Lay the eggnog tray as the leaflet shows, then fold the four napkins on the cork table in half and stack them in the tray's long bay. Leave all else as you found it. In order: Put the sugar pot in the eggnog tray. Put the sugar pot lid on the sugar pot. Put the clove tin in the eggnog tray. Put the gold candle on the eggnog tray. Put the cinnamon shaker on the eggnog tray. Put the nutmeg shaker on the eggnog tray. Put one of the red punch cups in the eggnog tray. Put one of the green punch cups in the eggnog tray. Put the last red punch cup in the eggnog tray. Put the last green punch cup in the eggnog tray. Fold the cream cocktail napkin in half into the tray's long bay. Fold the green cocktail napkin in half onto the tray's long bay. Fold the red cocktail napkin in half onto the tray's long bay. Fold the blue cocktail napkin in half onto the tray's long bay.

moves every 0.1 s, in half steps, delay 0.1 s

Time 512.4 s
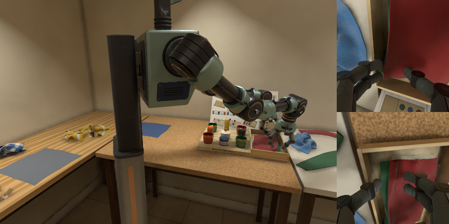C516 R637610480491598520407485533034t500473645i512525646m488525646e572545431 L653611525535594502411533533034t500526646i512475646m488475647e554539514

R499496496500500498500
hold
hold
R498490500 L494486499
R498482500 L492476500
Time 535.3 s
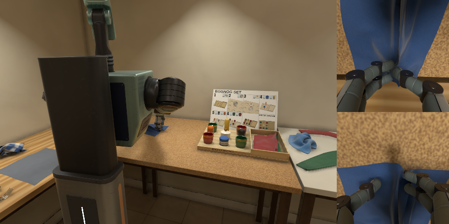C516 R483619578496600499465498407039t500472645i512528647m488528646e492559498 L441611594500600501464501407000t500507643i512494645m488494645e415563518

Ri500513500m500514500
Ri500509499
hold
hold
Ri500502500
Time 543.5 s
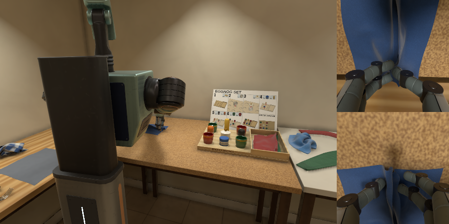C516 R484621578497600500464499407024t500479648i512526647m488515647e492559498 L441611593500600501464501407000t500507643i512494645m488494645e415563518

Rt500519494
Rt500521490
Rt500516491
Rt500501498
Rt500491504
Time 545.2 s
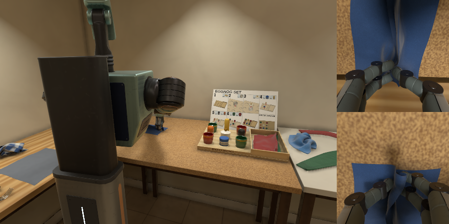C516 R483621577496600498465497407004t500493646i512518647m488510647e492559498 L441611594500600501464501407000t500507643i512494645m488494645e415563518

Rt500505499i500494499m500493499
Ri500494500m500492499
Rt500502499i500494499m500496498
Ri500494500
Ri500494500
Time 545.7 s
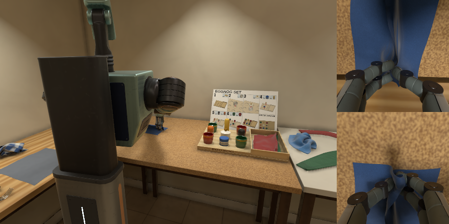C516 R483621577496600499465497406000t500494646i512512647m488509649e492559498 L441611594500600501464501407000t500507643i512494645m488494645e415563518

Ri500494499
Ri500493499
Ri500493499
Ri500493499
Ri500497499
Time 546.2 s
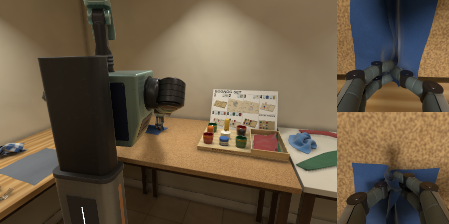C516 R483621577496600499465497406000t500493647i512507648m488509648e492559498 L441611594500600501464501407000t500507643i512494645m488494645e415563518

Rt500507497i500495497m500493497
Rt500510495i500492496m500491496 L499500498
Rt500512495i500491496m500489496 L500502500
Rt500512495 L501504502502500499500
Rm500490496 L501506502
L501508502502500499500
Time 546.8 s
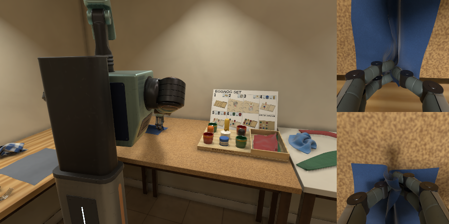C516 R483621577496600499465497406000t500494646i512507648m488509648e492559498 L441612594501600501464502407000t500507643i512494645m488494645e415563519

L503506505
L501506502502500499500
L502504500
L500504500502500500500
L500500498
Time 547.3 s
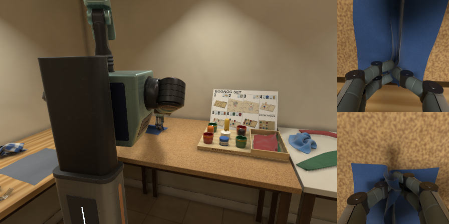C516 R483621577496600499465497406000t500494647i512507648m488509648e492559498 L442614596501600503464503407000t500507643i512494645m488494645e414562519

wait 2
Li500504499
Lt500502500i500498500m500498500
Lt500517502i500483502m500483502
Lt500528503i500472502m500471502
Lt500525502i500476501m500475501
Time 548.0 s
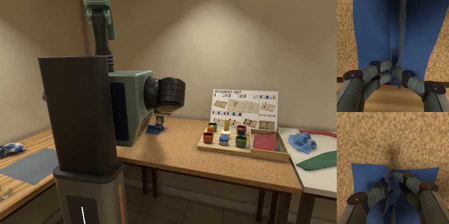C516 R483621577496600499465497406000t500494646i512507648m488509648e492559498 L442614596501600503464503407010t500514645i512487646m488487646e415562519

Lt500519500i500480500m500481500
hold
hold
hold
Lt500501500
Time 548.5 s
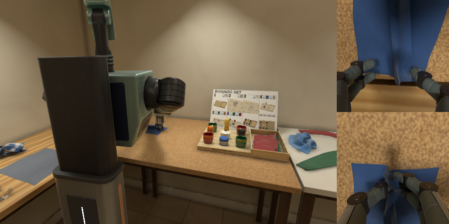C516 R483621577496600499465497406000t500494646i512507648m488509648e492559498 L442614596501600503464503407058t500538645i512463647m488463647e415562519

Lm500499500
hold
L499498498
hold
hold
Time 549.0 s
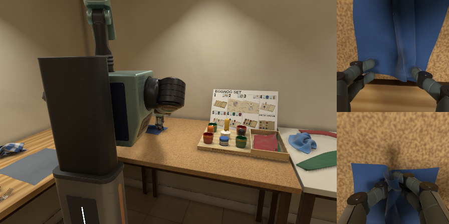C516 R483621577496600499465497406000t500494646i512507648m488509648e492559498 L442615596501600503464503407059t500539645i512462647m488462647e415562519

hold
L499498496
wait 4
L499498498
hold
L499500496
L499504496
L499508496
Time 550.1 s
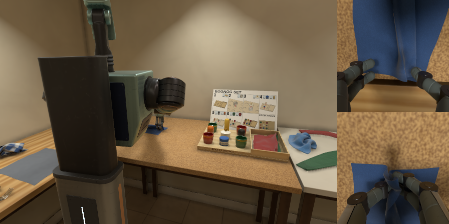C516 R483621577496600499465497406000t500494646i512507648m488509648e492559498 L442615596501600503464503407059t500539645i512462647m488462647e414561519

L497510497
L497510497
L499510498
L499510496
L499508496
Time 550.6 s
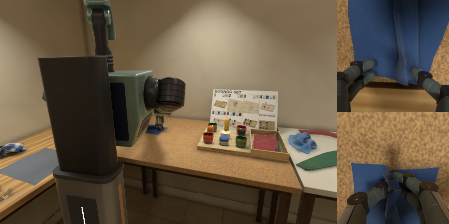C516 R483621577496600499465497406000t500494646i512507648m488509648e492559498 L441618597501600503464503407059t500539645i512462647m488462647e414562519

L499504496
L499500498
hold
L499498496
hold
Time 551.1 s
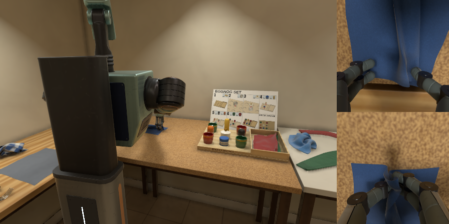C516 R483621577496600499465497406000t500494646i512507648m488509648e492559498 L441620597501600503464503407059t500539645i512462647m488462647e414561519

hold
L500496494t500498500i500503500m500503500
L498494491t500489500i500511500m500511500
L498492491t500488500i500512500m500512500
Lt500488500i500512500m500512500
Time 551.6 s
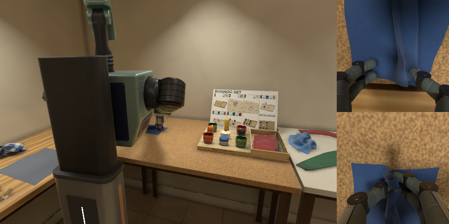C516 R483621577496600499465497406000t500494646i512507648m488509648e492559498 L441620596501600503464503407049t500534646i512467647m488467647e414563519

L498494491t500497499i500503499m500503499
L497496487t500490498i500508498m500508498
L496498484t500498499i500502499m500502499
L497498487t500491498i500507499m500507499
L497498487t500501501i500501501m500500501
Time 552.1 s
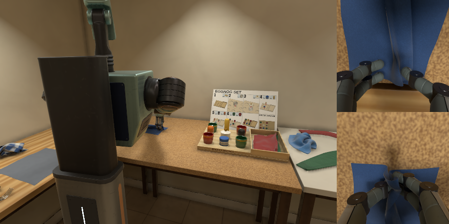C516 R483621577496600499465497406000t500494646i512507648m488509648e492559498 L440619594501600503464503407028t500522644i512478646m488478646e414567517

L497498487498500500500t500497500i500502500m500502500
L497498487t500503502i500498501m500498501
L497498489t500502501
L498500491500500502500
L499500496
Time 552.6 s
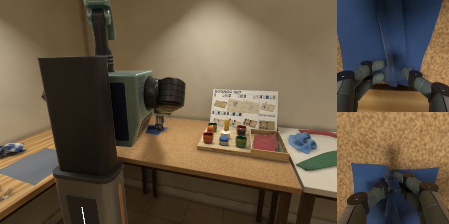C516 R483621577496600499465497406000t500494646i512507648m488509648e492559498 L440619592501600502464503407027t500522645i512478646m488478646e414570515

L500502498
L500502498
L499502498
L499502496
hold
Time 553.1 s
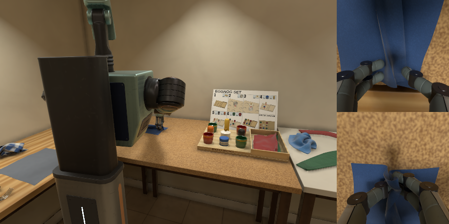C516 R483621577496600499465497406000t500494646i512507648m488509648e492559498 L440620592501600502464502407028t500523645i512478647m488478646e414570515

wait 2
Lt500495500i500505500m500505500
L500498498
Lt500495500i500505500
Lt500495500i500505500m500505500
L499498496t500495500i500505500m500505500
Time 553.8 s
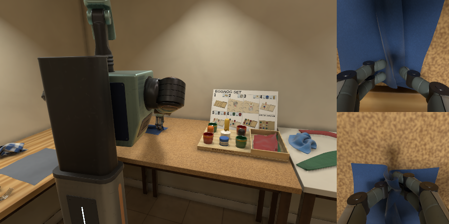C516 R483621577496600499465497406000t500494646i512507648m488509648e492559498 L440621592501600502464502407019t500518645i512482647m488482647e414570515

Lt500495500i500505500m500505500
Lt500495500i500505500m500505500
Lt500495500i500505500m500505500
Lt500495500i500505500m500505500
Lt500495500i500505500m500505500
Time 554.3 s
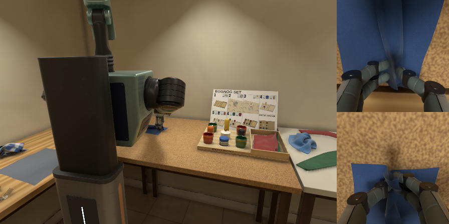C516 R483621577496600499465497406000t500494646i512507648m488509648e492559498 L440621591501600502464502407006t500511645i512489647m488488647e414570515

Lt500495500i500506500m500506500
Lt500495500i500506500m500506500
Lt500494499i500507499m500506499
Lt500498499i500508499m500508499
Lt500494497i500506497m500506497
Lt500490496i500509496m500508497
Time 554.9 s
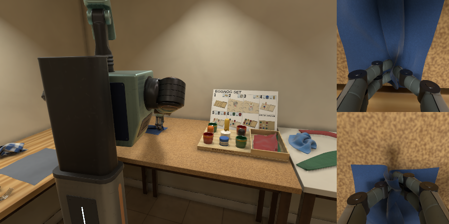C516 R483621577496600499465497406000t500494646i512507648m488509648e492559498 L440621591501600502464502407000t500509647i512493649m488493648e414570515

Lt500486494i500511495m500510495
Li500511495
hold
L500500498
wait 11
R501496496 L499498498
R501486496e500488500 L499488498e500484502
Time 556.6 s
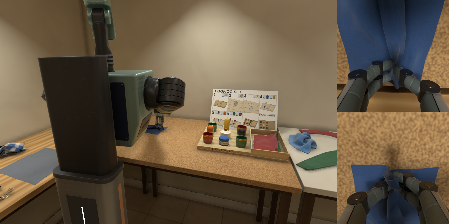C516 R483621577496600499465497406000t500494646i512507648m488509648e492559498 L440621591501600502464502407000t500509647i512493648m488493648e414570515

R501470494e500474500 L499472498e500468502
R500456494e500460500 L499454496e500456502
R500446494e500454502 L499444496e499452504
R500452494e501456502 L501452496e501454504
R501460496e501458502 L500460498e499456504
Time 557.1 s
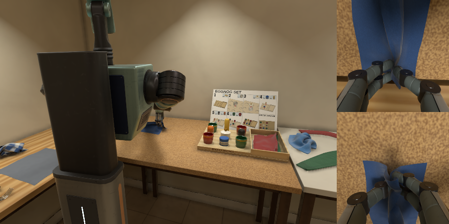C516 R483612577496600499465498406000t500494646i512507648m488509648e492553498 L440612591501600502464502407000t500508647i512493648m488493648e414563515

R501466496e501458502 L500466498e499458504
R501468496e501458502 L499466498e500458502
R501474496e503456503 L499472496e500458502
Re503468503 Le500474500
R500496494
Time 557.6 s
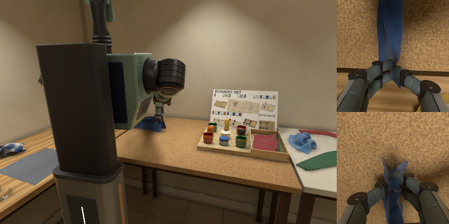C516 R483603577496600499465498406000t500494646i512507648m488509648e492543498 L440603592501600502464502407000t500508647i512493648m488493648e414553515

hold
hold
hold
hold
hold
hold
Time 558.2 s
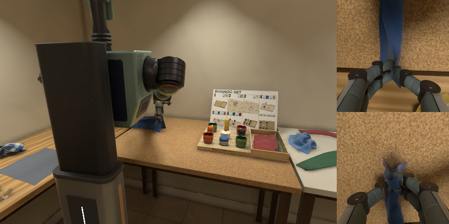C516 R483603577496600499465497406000t500494646i512507648m488509648e492542498 L440603591501600502464502407000t500508647i512493648m488493648e414553515

hold
R501494496 L500494498
R501480496e502480500 L500480498e499476504
R501464494e502468500 L499464496e499462504
R501454494e502458500 L499454496e499454504
R500458492e501458502 L499458496e499456504
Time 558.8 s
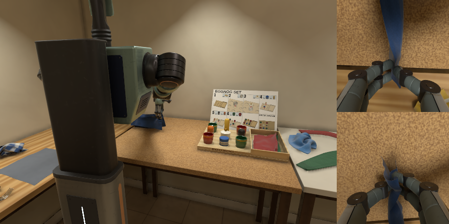C516 R483598578496600499465498406000t500494646i512507648m488509648e492539498 L440598592501600502464502407000t500508647i512493648m488493648e414550515

R500466494e503456503 L500468498e499456504
Re503468503 L500484498e499470504
Le500488502
L499500496
hold
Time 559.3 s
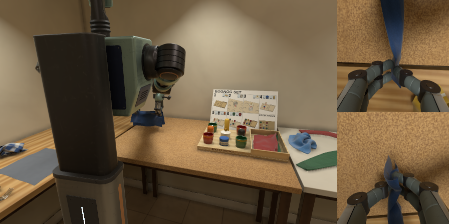C516 R483593577496600499465497406000t500494646i512507648m488509648e492532498 L440594592501600502464502407000t500508647i512493648m488493648e414543515

hold
hold
hold
hold
R500498494500502500500
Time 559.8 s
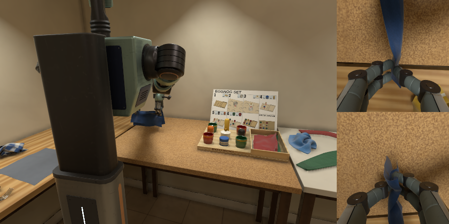C516 R483593577496600499465497406000t500494646i512507648m488509648e492532498 L440594591501600502464502407000t500508647i512493648m488493648e414543515

R497498489498504501500 L497496497500502500500
R495496486497504503500 L495496497500504500500
R494496484495504505500 L495498495500506500500
R494498484493506504500 L495498495498508501500
R492498482493508504500 L495496497498508501500
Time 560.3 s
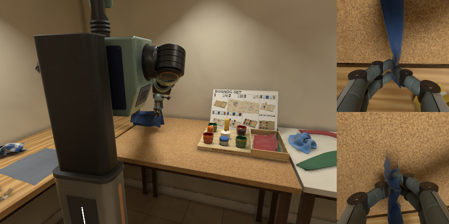C516 R482593575493600495461493408000t500494646i512507648m488509648e492533498 L439594591501600501461502408000t500508647i512493648m488493648e413543515

R491496479492508506500 L495496497498508501500
R489498477490510506500 L493498494498508501500
R489498477488510505500 L493496494500510502500
R487498476488510507500 L493496494500512502500
R485496476490512508500 L493498494498512501500
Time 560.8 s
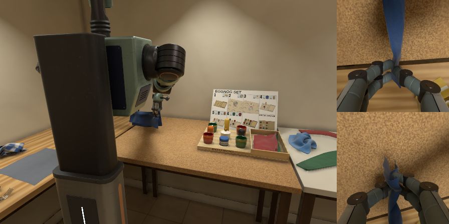C516 R479593571488598487454483413000t500494646i512507648m488509648e493532498 L437593591499600500453499412000t500508647i512493648m488493648e413543515

R486498474490512508500 L493498494496512501500
R484498473487512509500 L494498492498512501500
R484498473487512509500 L494496492498512501500
R484498473488512507500 L496498493498512501500
R484500471488512507500 L495496495498512501500
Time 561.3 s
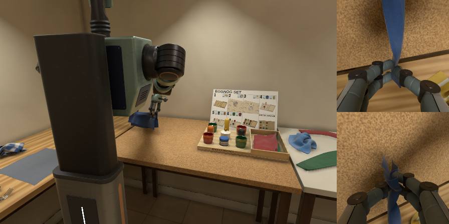C516 R474593565478595479447470421000t500494646i512507648m488509648e493533498 L436593590498600497444496417000t500508647i512493648m488493648e412542516

R484498473487514509500 L494498492498512501500
R484498475487512509500 L494498492498512501500
R485498476488512507500 L496498493498512501500
R485498476488512507500 L495496495498510501500
R487498478490510508500 L496498493498510501500
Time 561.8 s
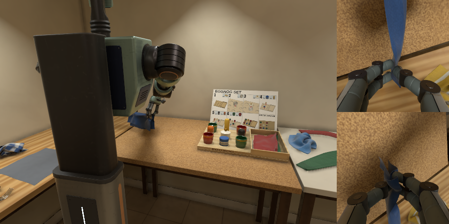C516 R469594559468590471441457432000t500495646i512507648m488509648e493536496 L434594589496600495435493424000t500508647i512493648m488493648e412542516

R486498480490508506500 L496498493498510501500
R486498480490508506500 L498498493498510501500
R488498483492508506500 L498496493500508502500
R492498484493508504500 L498498493500506502500
R493498486495506503500 L498498493500506502500
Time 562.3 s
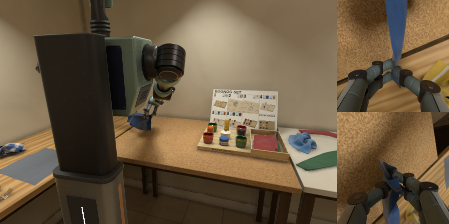C516 R465594555461586466438448441000t500495646i512507648m488509648e493539495 L433594588494600493429491430000t500508647i512493648m488493648e412542516

R493498488495504503500 L497496495500506500500
R494498490497504503500
R498498493 L499498496500502500500
R500498494
hold
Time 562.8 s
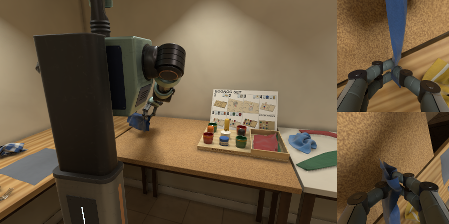C516 R464594554458584465437445445000t500495646i512507648m488509648e493541494 L433594587493600493426490433000t500508647i512493648m488493648e412542516

hold
hold
hold
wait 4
R501490496e505482505 L499490498e500480506
R501478496e505468505 L499478498e500468506
